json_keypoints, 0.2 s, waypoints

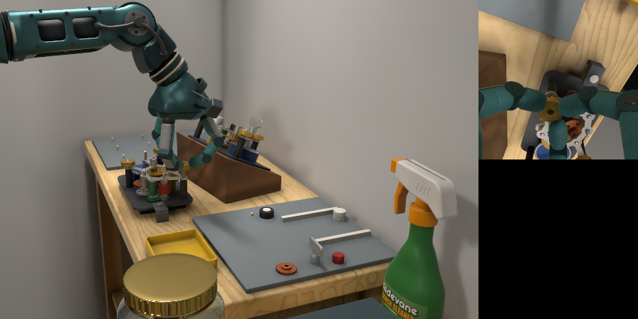R 368 139 76, 0 0 -100, -98 -19 0, 18, tips 0 -21 136, 8 5 136, -19 11 136. Base. Camera 458 -701 379, 1 95 -32, 100 -1 1
{"arm": {"points": [368.5, 139.8, 195.8, 387.1, 143.0, 75.7, 349.3, 135.6, 75.8], "thumb": [0.0, -21.2, 136.0], "index": [8.4, 4.9, 135.8], "middle": [-18.8, 10.8, 136.3]}, "base": [0.0, 0.0, 0.000]}

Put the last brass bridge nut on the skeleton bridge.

{"arm": {"points": [369.0, 140.2, 190.8, 380.4, 141.9, 70.8, 357.4, 137.4, 70.8], "thumb": [0.0, -15.2, 132.1], "index": [7.4, 3.8, 134.8], "middle": [-12.7, 5.8, 132.0]}}
